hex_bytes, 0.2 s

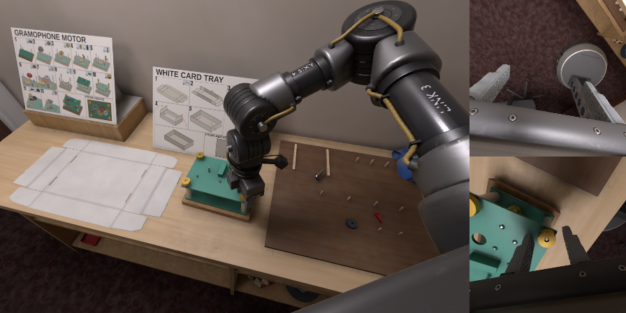R 27 536 332, 0 100 0, 38 0 -93, 44. L -510 338 23, 0 100 0, 96 0 29, 110. Base. Head -17 48. Camera 649, 0 75 67, 100 0 0

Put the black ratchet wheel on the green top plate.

83081578F80080080098D800800800800800800000800800800800800
